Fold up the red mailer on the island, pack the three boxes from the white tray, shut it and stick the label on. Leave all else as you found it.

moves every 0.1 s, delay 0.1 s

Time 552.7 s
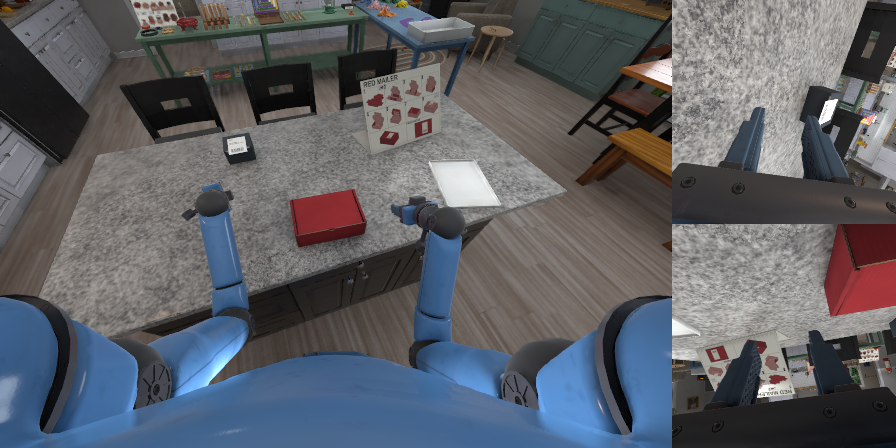C555 R558640369483565574403501477050e561649261 L397647388462560570474420554040e441644277 E500555

L437491519503496502500
L437491520503495502500
L437491520504495502500
L437490519504495502500
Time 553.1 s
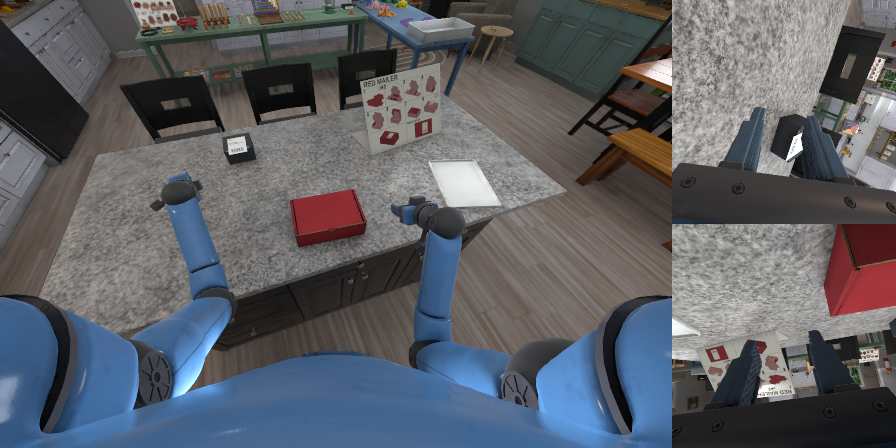C555 R558640369483565574403501477050e561649261 L369643396456556570472417548040e429637288 E500555

L438490518503495502500
L443491517503496501500
L453493515503497501500
L473495509
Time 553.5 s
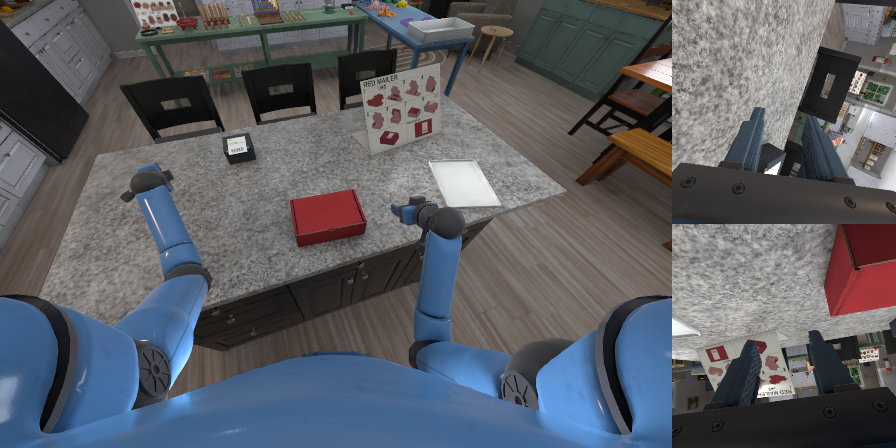C555 R558640369483565574403501477050e561649261 L339639405450551570470414542040e412621300 E500555

hold
R501500499
L502499500
hold
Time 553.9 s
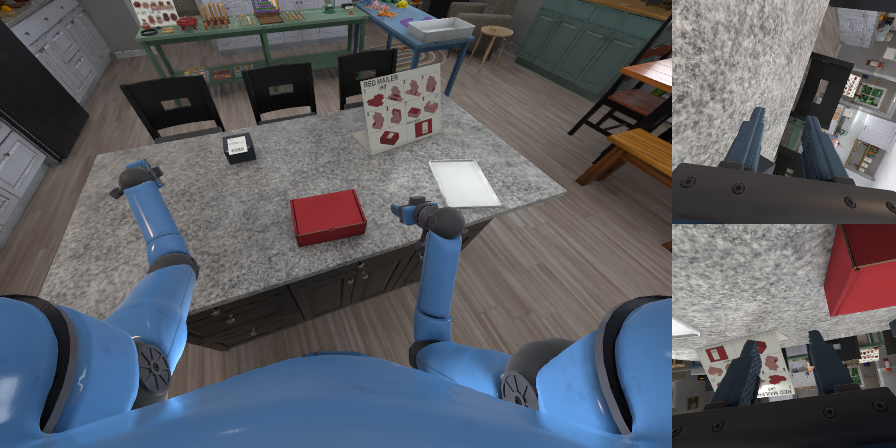C555 R558640369483565574403501477050e561649261 L335638406449550570471414541040e411620301 E500555

hold
R499500501
L499500501
hold
